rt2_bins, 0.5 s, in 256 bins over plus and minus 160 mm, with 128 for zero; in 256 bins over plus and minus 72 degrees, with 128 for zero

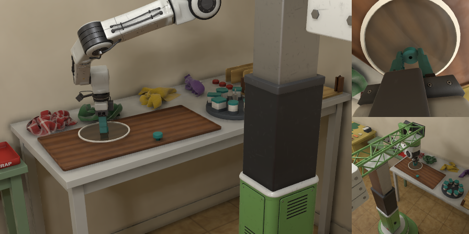R 680 246 42, 0 0 -100, -90 43 0, 33. Base. Camera -1069 922 810, 80 -47 -37, -51 -86 -3

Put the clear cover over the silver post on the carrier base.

0 121 37 148 128 128 162 190 128 128 128
